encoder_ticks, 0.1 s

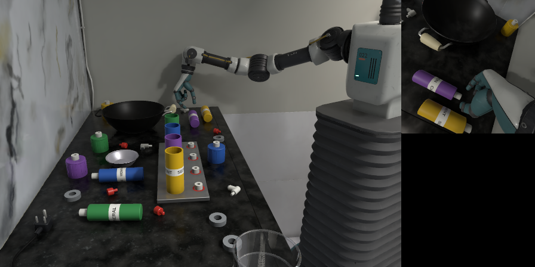R joints 38 59 59 59 -93 5, 415 -631 61, -28 39 -88, 83 -35 -43, 20, tips 15 23 125, 15 72 125, 6 44 74, -10 40 67, -21 39 59. Torso joints 323. Base. Camera 1090 671 503, -46 -81 -37, -87 49 0
2477,2718,2717,2719,985,2104,20,15,23,125,15,72,125,6,44,74,-10,40,67,-21,39,59,323,0,0,2048

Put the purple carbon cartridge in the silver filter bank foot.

2404,2730,2771,2759,1024,2147,14,15,25,125,15,70,125,6,43,74,-10,40,66,-21,39,59,323,0,0,2048
